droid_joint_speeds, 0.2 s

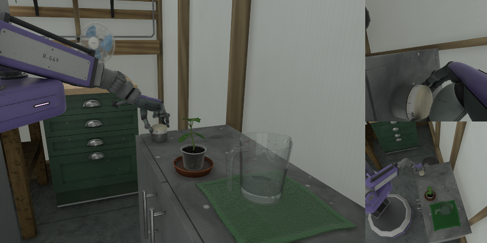R joints -85 69 17 -55 -51 34, 231 527 853, 56 -23 -80, 38 92 0, 56, tips 14 9 122, 24 79 123, 6 80 123, -8 31 77, -18 32 69. Torso joints 698. Camera 738 -324 1183, -41 86 -30, 90 43 0

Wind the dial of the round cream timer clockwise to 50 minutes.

[-0.03, -0.01, 0.034, -0.03, -0.18, 0.17, 0.57, 0.004, 0.051, -0.018, -0.004, -0.027, -0.002, 0.000, -0.034, -0.011, 0.000, -0.002, -0.008, 0.006, -0.003, -0.012, -0.001]
